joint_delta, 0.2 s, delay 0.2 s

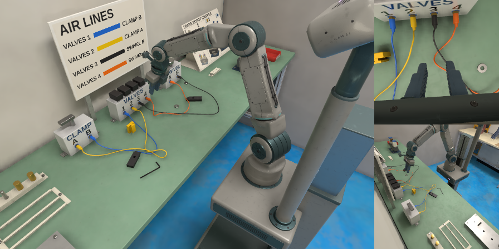R joints 21 23 24 95 -14 46 9, 633 -25 161, 32 -1 -95, -1 -100 1, 27. Torso joints 455. Base. Camera -53 691 810, 43 -61 -66, -82 -57 0

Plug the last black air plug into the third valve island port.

done
